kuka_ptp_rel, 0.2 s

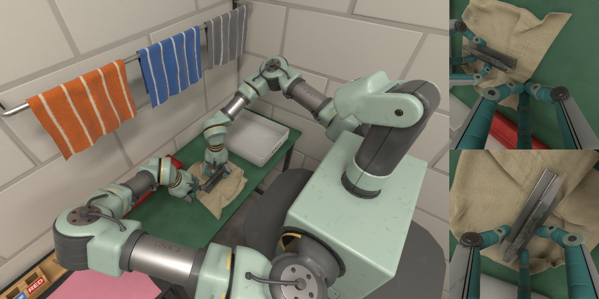R joints 100 21 -123 100 -105 70 -127, 484 -100 839, 0 0 -100, 100 5 0, 46, tips 0 -33 147, 26 15 146, -26 15 146. L joints 100 30 -119 105 -89 49 -168, 479 50 878, 0 -41 -91, -76 59 -26, 2, tips 0 10 146, 7 -4 145, -7 -4 145. Torso joints 347. Base. Camera 49 362 1625, 45 -53 -72, -78 -62 -3

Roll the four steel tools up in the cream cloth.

R: PTP_REL {A1 0.00, A2 -0.03, A3 0.01, A4 0.10, A5 -0.06, A6 0.00, A7 0.14}
R: GRIP(31.2)
L: PTP_REL {A1 -2.45, A2 -0.52, A3 3.35, A4 -2.95, A5 -1.26, A6 3.25, A7 -2.19}
L: GRIP(0.0)
L: SET_thumb({thumb_x 0.0, thumb_y 0.4, thumb_z 1.1})
L: SET_index({index_x 2.1, index_y -0.9, index_z 2.3})
L: SET_middle({middle_x -2.1, middle_y -1.6, middle_z 2.3})
